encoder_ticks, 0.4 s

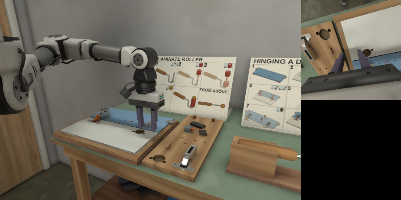R joints -38 101 90 128 81 84 90, 577 -165 65, 0 1 -100, 0 100 1, 40. Torso joints 628. Base. Camera 65 -495 344, 81 50 -30, 51 -86 -4
1612,3202,3067,3509,2968,2999,3074,40,628,0,0,2048

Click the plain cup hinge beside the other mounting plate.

1801,3204,3086,3437,2972,2987,2958,40,628,0,0,2048
